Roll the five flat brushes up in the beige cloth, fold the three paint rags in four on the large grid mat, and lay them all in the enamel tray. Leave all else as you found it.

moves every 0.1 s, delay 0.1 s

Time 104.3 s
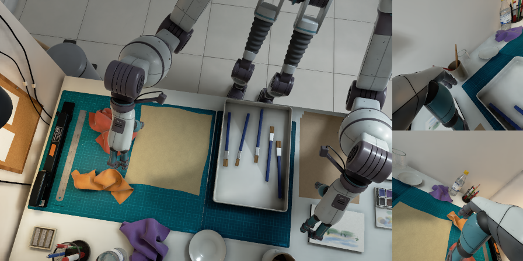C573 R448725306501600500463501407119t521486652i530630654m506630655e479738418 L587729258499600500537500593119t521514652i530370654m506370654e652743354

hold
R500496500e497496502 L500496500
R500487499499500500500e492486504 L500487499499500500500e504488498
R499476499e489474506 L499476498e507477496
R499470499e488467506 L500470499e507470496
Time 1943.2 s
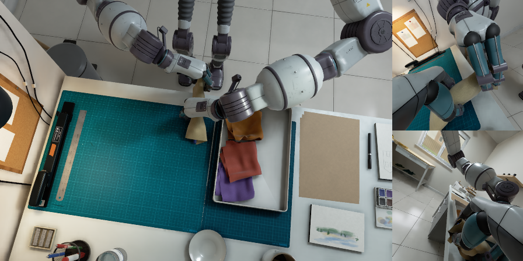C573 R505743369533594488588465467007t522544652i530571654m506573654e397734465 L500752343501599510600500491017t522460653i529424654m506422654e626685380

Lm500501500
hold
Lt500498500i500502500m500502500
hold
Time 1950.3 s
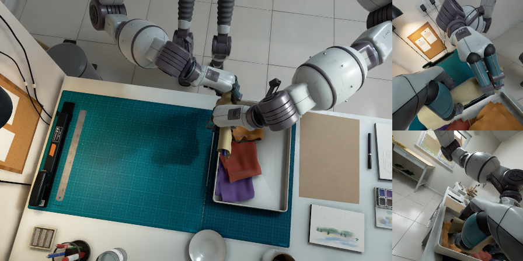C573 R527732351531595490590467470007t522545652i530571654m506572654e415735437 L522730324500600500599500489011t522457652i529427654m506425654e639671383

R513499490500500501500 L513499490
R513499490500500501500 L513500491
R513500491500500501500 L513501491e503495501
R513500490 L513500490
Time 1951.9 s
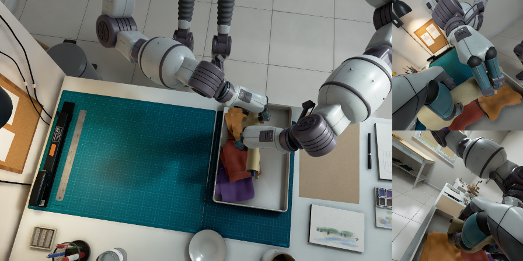C573 R549732335525596491592474470006t522545652i530571654m506572654e428726412 L544731307501600500599499489011t522457652i529427654m506425654e642668385

R512503490500500502500 L512503490
R512502490500500502500 L512503490
R512502490 L512503490500500499500
R511502490500500501500 L511503491500500498500
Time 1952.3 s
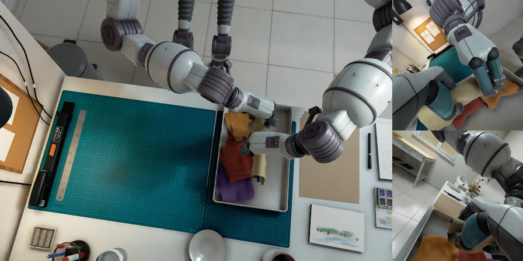C573 R554733331522597492592476469006t522545652i530571654m506572654e433724407 L549732303502600499599498489011t522457652i529427654m506425654e642668384

R508501494500500501500 L507501494
hold
R500500500
hold
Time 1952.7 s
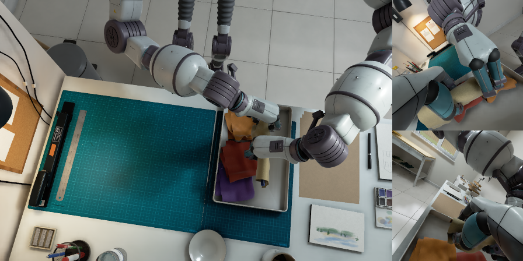C573 R556734328521597493592477469006t522545652i530571654m506572654e437722405 L552733301504600499599496489011t522457652i529427654m506425654e641668384

hold
hold
hold
hold
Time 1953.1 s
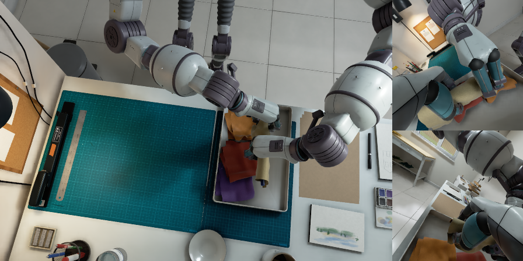C573 R556734328521597492592477469006t522545652i530571654m506572654e436723405 L551733301504600499599496489011t522457652i529427654m506425654e641668384

hold
R502504499501500501500 L502503499
R504507498 L504507498
R506509498501500502500 L505510498500500499500
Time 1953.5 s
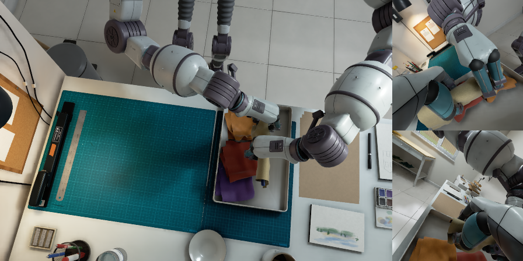C573 R557735328521598493593478469006t522545652i530571654m506572654e437722405 L552733301504600499599496489011t522457652i529427654m506425654e641668384

R506509498 L505509498
R506508498500500502500 L505509498500500498500e499498499
R505509498 L505509498
R505509497500500502500 L504508498
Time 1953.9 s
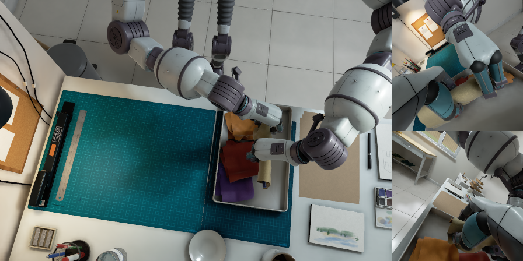C573 R559738327518598494593481469006t522545652i530571654m506572654e439722404 L554737300506600499599494489011t522457652i529427654m506425654e641669384

R505510498 L505509499500500499500
R506508498500500502500 L505508498499500498500
R506508499 L506508499
R506508499501500501500 L505508500
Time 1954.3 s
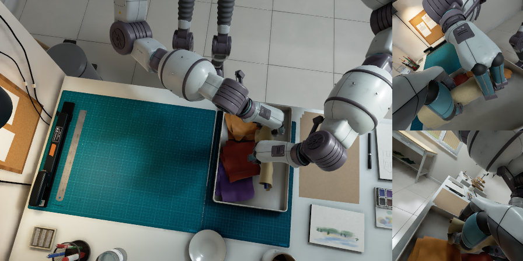C573 R561742326516598494594483469006t522545652i530571654m506572654e442722403 L556741299507600499599493489011t522457652i529427654m506425654e640669384

R506508499 L506508499500500499500
R506508499500501501500 L506508499
R506508499500501501500 L506508499500500498500
R506508499500500501500 L505508499
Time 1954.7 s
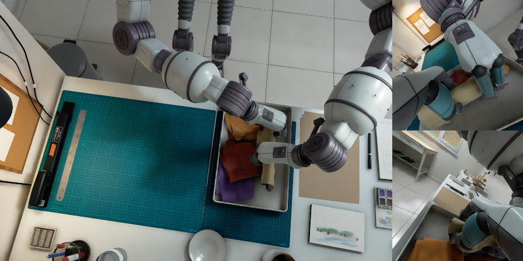C573 R564746326515599495594484468006t522545652i530571654m506572654e445722403 L559745299509600499599491489011t522457652i529427654m506425654e640670384

R506507499500500501500 L505507499
R504505500500500501500 L503505500500500499500
hold
hold
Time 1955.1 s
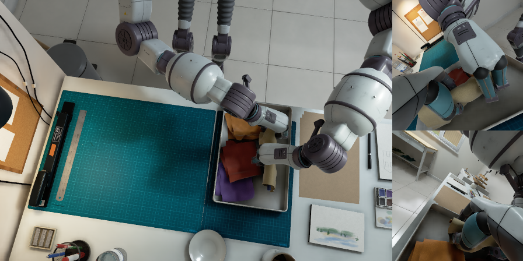C573 R566748326513599495594486468006t522545652i530571654m506572654e447722403 L561747299510599499599490489011t522457652i529427654m506425654e640671385

L500500500
hold
hold
hold
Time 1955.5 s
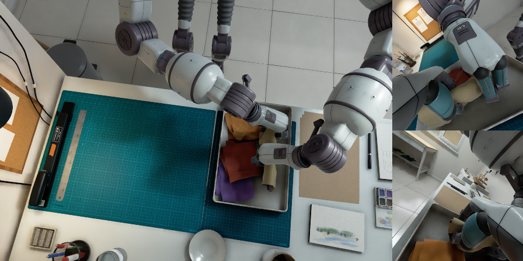C573 R566748326513599495594486468006t522545652i530571654m506572654e447722403 L561747299511599499599489489011t522457652i529427654m506425654e640671384

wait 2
R502503500 L502502500
R504505499 L504504500500500499500
R506506499501500501500 L506506499
R506505499 L505506499500500499500
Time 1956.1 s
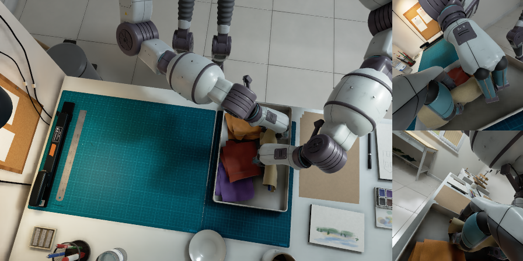C573 R567750326513599495594486468006t522545652i530571654m506572654e448722403 L562748299511599499599489489011t522457652i529427654m506425654e640671385

R506506499 L505506499500500499500
R506506499 L504505500
R505505499500500501500 L505505499499500499500
R505505499 L505505499499500498500
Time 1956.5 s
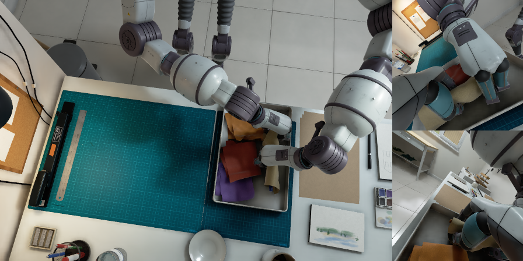C573 R569752325512599496594487468006t522545652i530571654m506572654e450722402 L564751298512599499599488489011t521457652i529427654m506425654e640672385

hold
R501502500
hold
hold
